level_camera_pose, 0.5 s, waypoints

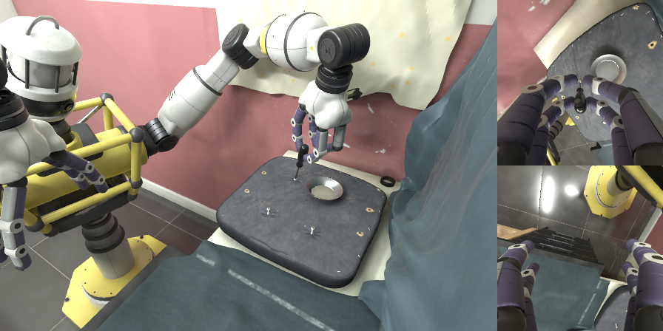R -446 455 445, 0 100 0, 24 0 97, 202, tips 29 -117 235, 29 116 235, -29 116 235, -29 -116 235. L 203 457 742, -3 96 27, 38 26 -89, 11, tips 29 19 235, 29 -18 235, -29 -22 235, -29 24 235. Camera 672, 0 58 82, 100 0 0
R389614361500600500524500597202t500500500i500500500m500500500r500500500 L551614436497596527538526411011t500500500i500500500m500500500r500500500

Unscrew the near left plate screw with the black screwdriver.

L546614440496595530597512478012m500548474r500450474
